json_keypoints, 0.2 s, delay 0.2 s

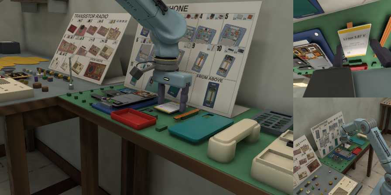R 623 -172 21, 0 0 -100, 1 -100 0, 63. Camera 104 -597 222, 70 66 -28, 69 -72 4
{"arm": {"points": [622.8, -172.6, 141.4, 622.4, -130.9, 21.5, 622.8, -213.8, 21.3]}}

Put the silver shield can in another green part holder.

{"arm": {"points": [622.0, -171.9, 151.4, 620.9, -130.0, 31.6, 624.9, -212.8, 31.3]}}
